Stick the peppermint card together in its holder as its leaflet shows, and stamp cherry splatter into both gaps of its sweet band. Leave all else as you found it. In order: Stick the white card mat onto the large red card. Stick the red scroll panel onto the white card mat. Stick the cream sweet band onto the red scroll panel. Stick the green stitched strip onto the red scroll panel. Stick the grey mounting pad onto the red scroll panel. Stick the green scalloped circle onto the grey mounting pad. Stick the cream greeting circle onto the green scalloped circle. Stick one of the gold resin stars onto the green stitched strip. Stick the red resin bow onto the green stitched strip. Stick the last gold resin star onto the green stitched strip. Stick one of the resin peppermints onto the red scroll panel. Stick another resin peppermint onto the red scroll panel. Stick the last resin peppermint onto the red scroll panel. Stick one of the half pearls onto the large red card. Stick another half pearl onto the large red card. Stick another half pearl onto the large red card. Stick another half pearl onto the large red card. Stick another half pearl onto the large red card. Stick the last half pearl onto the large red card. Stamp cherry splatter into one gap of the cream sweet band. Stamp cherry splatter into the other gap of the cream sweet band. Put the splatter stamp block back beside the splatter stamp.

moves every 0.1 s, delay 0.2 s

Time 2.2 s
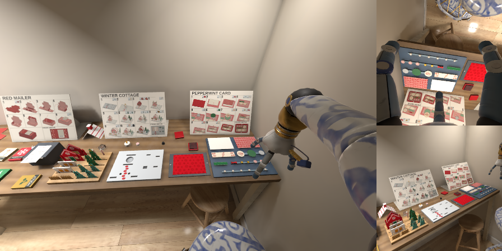C540 R572605319500600499405500530142t500418647i571541647m429541647e546533243 E517540

hold
R500497500
R500491500e500491500
R500484500e500482500
R500478500e500478500
R500473500e500479500
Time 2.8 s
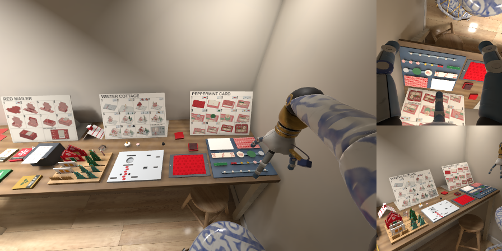C540 R572604319500600499405500530142t500418647i571541647m429541647e546534243 E517540

R500474500e500479500
R500479500e500479500
R500480500e500479500
R500480500e500479500
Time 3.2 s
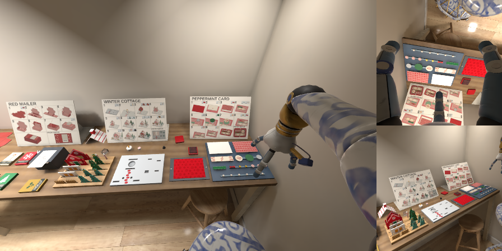C540 R572603319500600499405500530142t500418647i571541647m429541647e546534243 E517540

R500483500e500479500
R500490500e500483501
hold
hold
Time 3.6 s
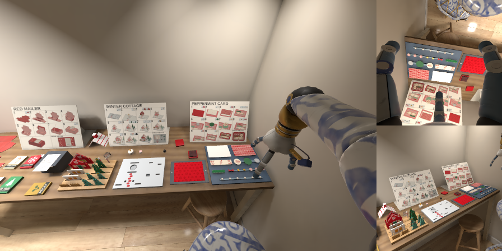C540 R572604319500600499405500530142t500418647i571541647m429541647e546534243 E517540

hold
hold
hold
hold
R501500500500502500500
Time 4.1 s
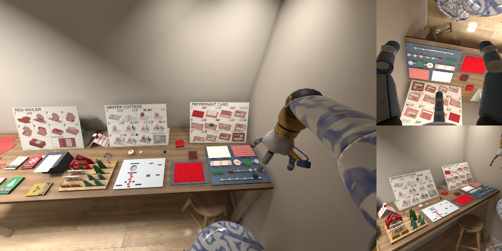C540 R572605319500600499405500530142t500418647i571541647m429541647e546533243 E517540

R501501500500505500500
R501503501500509500500
R500504502500513500500
R501505502500516500500
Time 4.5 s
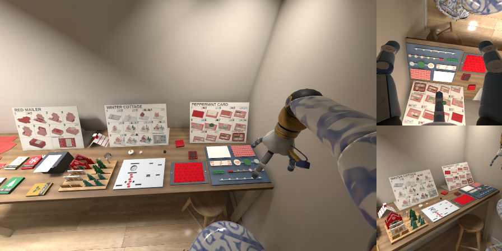C540 R572606319500600499406500535142t500418647i571541647m429541647e546533243 E517540

R501506502500519500500
R501507503500523500500
R501509503500526500500
R502510503500529500500
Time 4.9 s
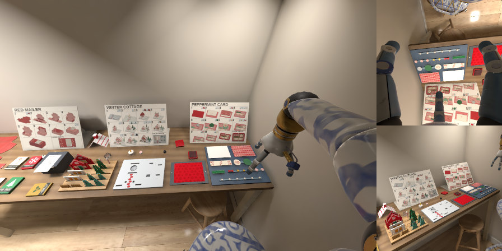C540 R572608320500600499419500558142t500418647i571541647m429541647e546533245 E517540

R502511503500532500500
R502512503501535500500
R502512503501537500500
R502513502500539501500
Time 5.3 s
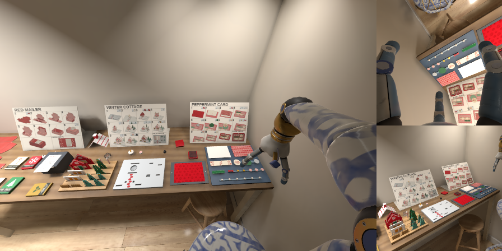C540 R573613321500600499454501589142t500418647i571541647m429541647e546533247 E517540

R502514503500542501500
R502514503500544500500
R501515502500544500500
R502516502500546500500
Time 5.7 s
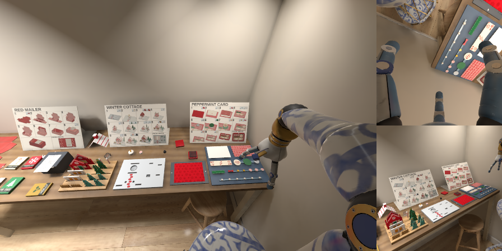C540 R574619323499600500514501599142t500418647i571541647m429541647e547534250 E517540

R502515502500547500500
R502515501500547500500
R502516501500547500500
R502515501500547500500
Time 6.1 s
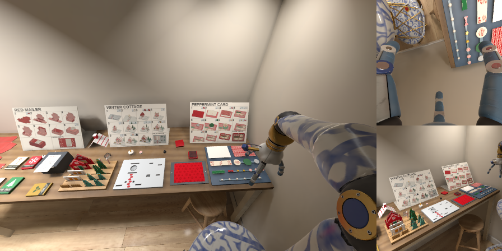C540 R575626324499600499574501567142t500418647i571541647m429541647e548534253 E517540

R502515501500547500500
R502515500500546500500
R502515500500545500500
R501514499500543499500
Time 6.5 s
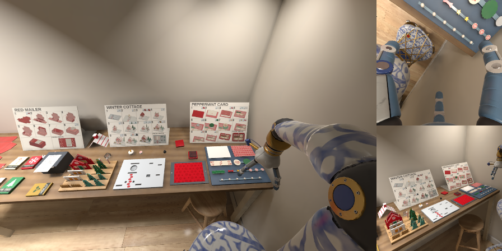C540 R576633324499600499600501501142t500418647i571541647m429541647e549534256 E517540

R501513499500542499500
R501512499501540500500
R501512499501537500500
R502511499500535500500
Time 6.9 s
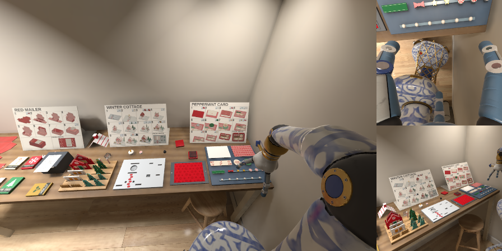C540 R576639324500600499580500440142t500418647i571541647m429541647e550535259 E517540

R501510499500533500500
R501509499500530500500
R501508498500526500500
R501507499500523500500
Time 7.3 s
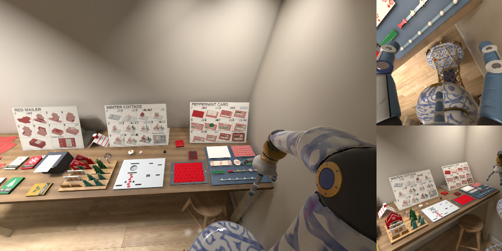C540 R577644323500600500539500408142t500418647i571541647m429541647e550535262 E517540

R500506499500520500500
R500505499500516500500
R500503499500512499500
R500502499500508499500
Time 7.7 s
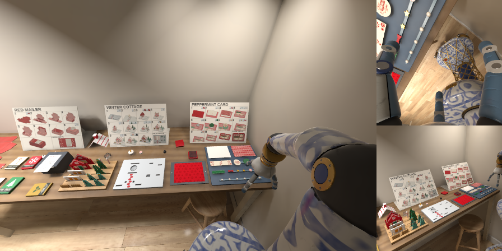C540 R577647323499600500506500400142t500418647i571541647m429541647e550536264 E517540

R500501500500505500500
hold
hold
hold
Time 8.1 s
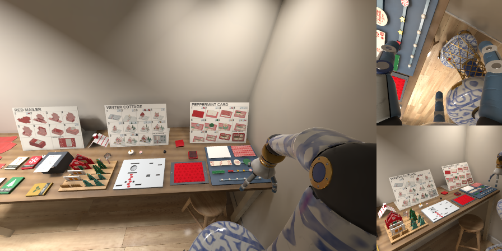C540 R577648323500600500495500400142t500418647i571541647m429541647e550536264 E517540

B500501503
B501505515
B502510531
R499500500 B502515546
B503518557
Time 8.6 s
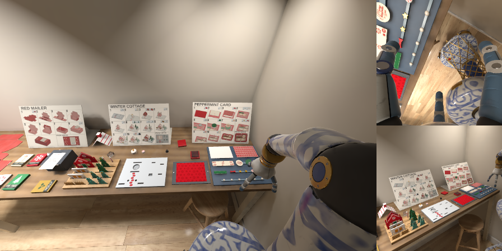C540 R577648323500600500495500400142t500418647i571541647m429541647e551536264 E517540

B503520564
B503521566
B503520563
B503518554
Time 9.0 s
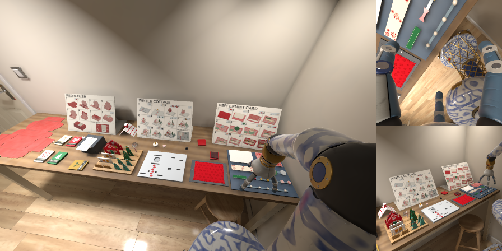C540 R577648323500600500495500400142t500418647i571541647m429541647e552536263 E517540

B502514541
B501508524
hold
hold
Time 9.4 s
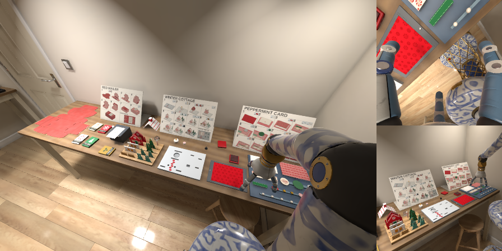C540 R577648323500600500495500400142t500418647i571541647m429541647e551536264 E517540

hold
hold
hold
hold
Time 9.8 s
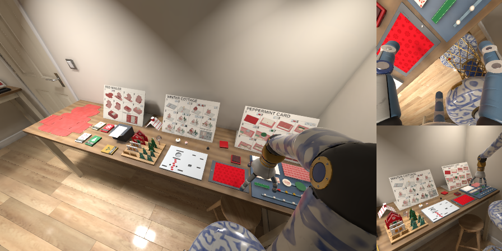C540 R577648323500600500495500400142t500418647i571541647m429541647e550536264 E517540

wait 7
E494502
E474510
E446522
E424531
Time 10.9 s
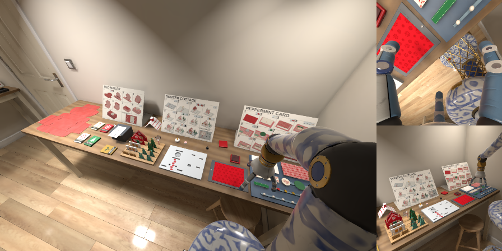C541 R576648324500600500497500400142t500418647i571541647m429541647e550536265 E516540

E421532
E441524
hold
hold
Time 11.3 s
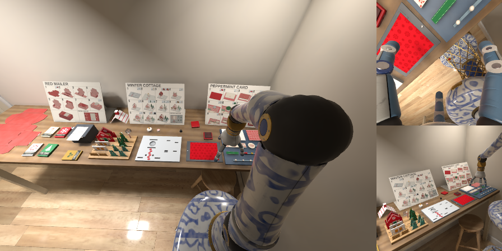C548 R544645343500600500526500403142t500418647i571541647m429541647e536533279 E499547

hold
hold
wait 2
R509503503500498500500
R519506507500497501500
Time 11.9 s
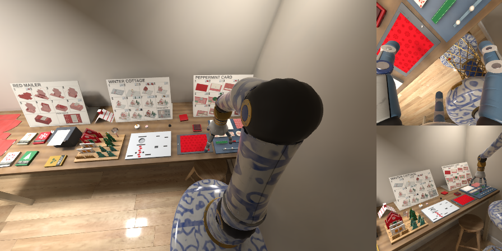C549 R535644347500600500533500406142t500418647i571541647m429541647e532532282 E495549

R529510512500496502500
R538513515500495502500
R544515517501494502500
R546515518501494502500
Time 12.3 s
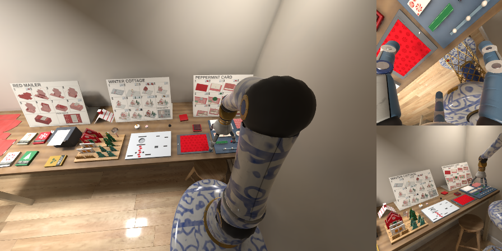C549 R542647350498600500537500407142t500418647i571541647m429541647e533534287 E495549

R546515518500495502500
R546516518500495501500
R546516518501494501500
R545515518501495502500
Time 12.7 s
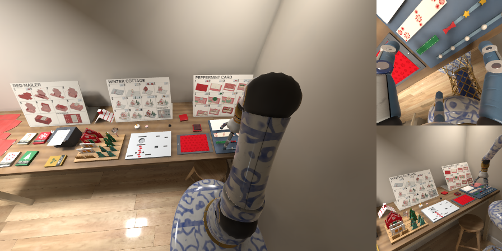C549 R562654358494600499545502411142t500418647i571541647m429541647e540540301 E495549

R544514518501495502500
R540514516501495501500
R531511512501495501500
R521507508501496501500
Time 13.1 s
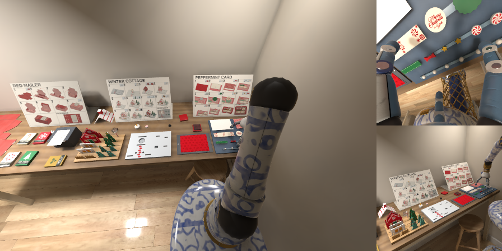C549 R581660366491600499552503415142t500418647i571541647m429541647e551549312 E495549

R510503504
hold
hold
hold
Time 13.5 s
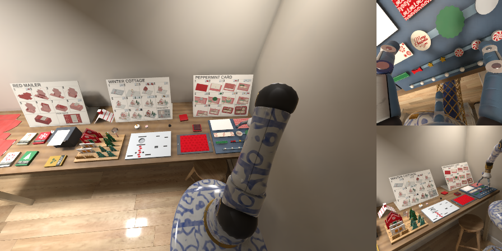C549 R591664369489599499557505418142t500418647i571541647m429541647e558555317 E495549

hold
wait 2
R499499501
hold
hold
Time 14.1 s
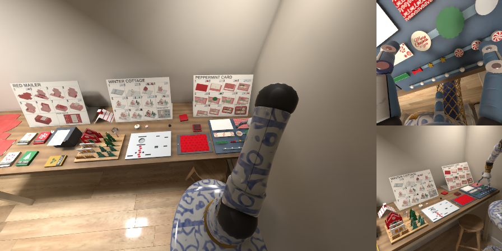C549 R591664370490599499557505418142t500418647i571541647m429541647e558555317 E495549

hold
R511502499
R522505498
R529509497500500501500
R530512496
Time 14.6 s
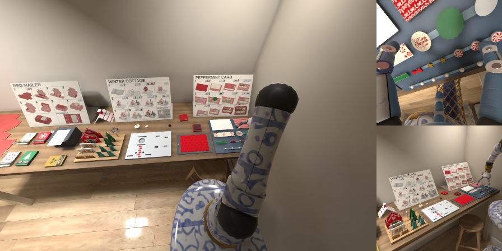C549 R593664370490599499557505418142t500418647i571541647m429541647e559556317 E495549

R521513497501501500500
R509512499
R502506500
R500502500
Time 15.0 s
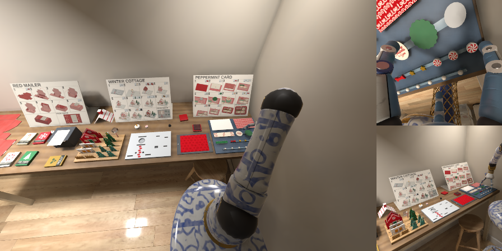C549 R604669368489599499556506418142t500418647i571541647m429541647e566561319 E495549

hold
hold
R499500500
R498500500
R495500500
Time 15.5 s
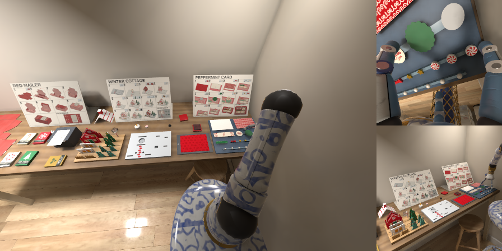C549 R604671369489599500556506417142t500418647i571541647m429541647e566562319 E495549

R494499500
R493499500
R493500499
R494500499
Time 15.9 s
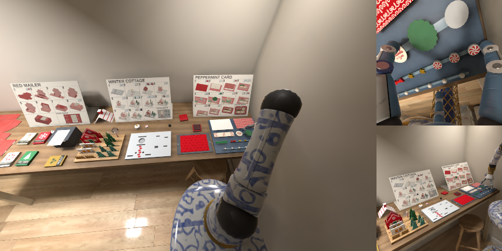C549 R603671369489599500556506417142t500418647i572541646m429541647e565561319 E495549

R496499500
R498499500
R499498500
R500493503
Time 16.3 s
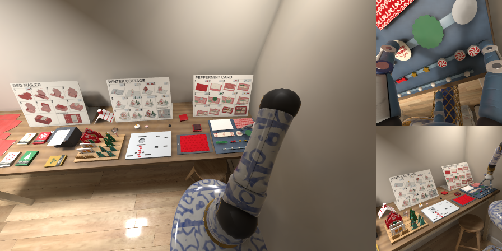C549 R600671368489599500556506417142t500418647i571541646m429541647e564560319 E495549

R502488509e503500498
R505490521e505509505
R507496531
R506505531
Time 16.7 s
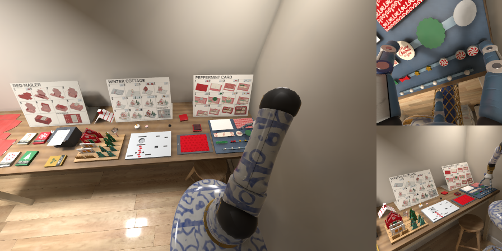C549 R600668370489599500556506418142t500418647i571541646m429541647e564560318 E495549

R505511524
R503512513
R501510505
R499505501
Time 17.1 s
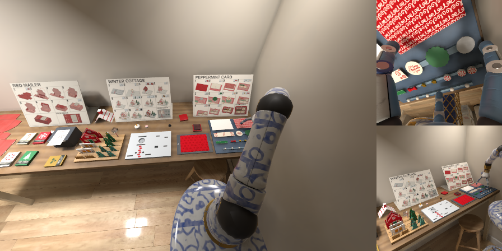C549 R603669382489599499556506417142t500418647i571541646m429541647e567569325 E495549

R498502500
R495500500
R494499499
R494498499
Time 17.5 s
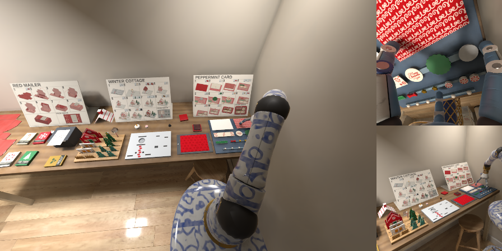C549 R603672384489599500556506417142t500418647i571541646m429541647e567571326 E495549

R495498500
R497498500
R499498500
R500495499
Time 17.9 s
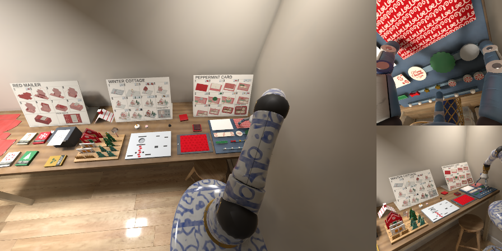C549 R600671384489599500556506417142t500418647i571541646m429541647e565570326 E495549

R500492499
R500494500
hold
hold
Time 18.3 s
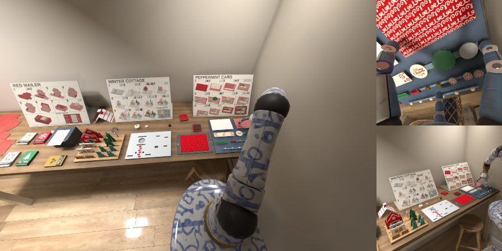C549 R600669383489599500556506417142t500418647i571541646m429541647e565568325 E495549

hold
R497496501
R493493503500499500500t500503500i497498500m502499500
R487494505501494500500t500508500i492496500m507496500
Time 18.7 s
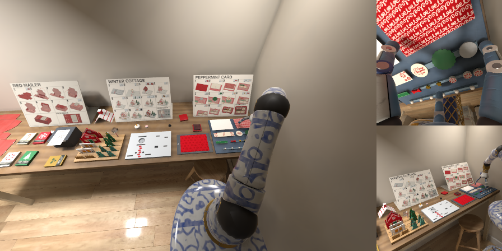C549 R600669383489599500556506417142t500418647i571541646m429541647e565568325 E495549

R481496508501489499500t500512500i490494500m510494500
R475497510501485499500t500507502i490494503m510494503
R470498512501483498500t500498500i500500499m500500499
R469499513501482498500t500499499i499500499m501500499
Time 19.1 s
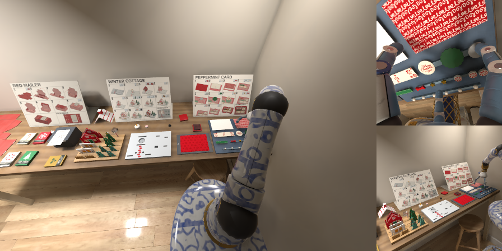C549 R594666386490599500563506423131t500426647i563537647m436537647e562567325 E495549

R468499513501481498500
R468499513501481499500t500504499
R467500513501482499500t500514502i483490502m516490502
R468501513501482498500t500502500i501500500m500499500
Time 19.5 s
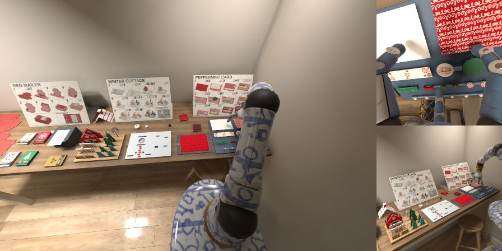C549 R581666391493600499582505443125t500428647i560535647m440535647e555565327 E495549

R469501513501482498500i504502499m497502499
R469501512501482499500
R471503512501482499500
R474504510502482498500
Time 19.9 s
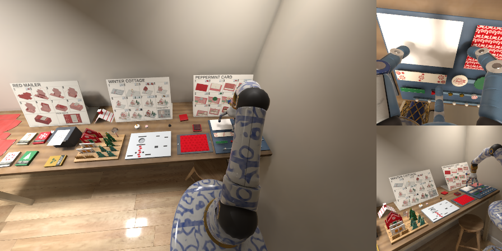C549 R567666397496600499595504468116t500433647i557533647m444532647e549566329 E495549

R478505508502482498500m499500500
R485505506501484499500
R490505504501487499500
R495503502501493499500
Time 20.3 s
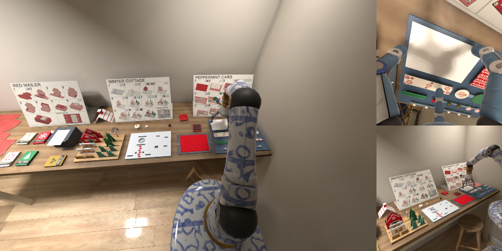C549 R556668401498600500600502495123t500431647i560535646m440535646e544567331 E495549

hold
hold
hold
hold
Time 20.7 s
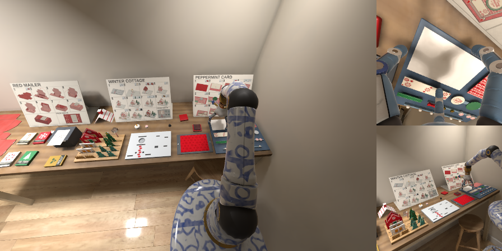C549 R553669402500600501600500508123t500431646i560535646m440535647e543568331 E495549

R500505499
R500510498499500500500
R501512498
R501510499t500503500i497498500m503499500
R500507500t500505500i495497500m505497500
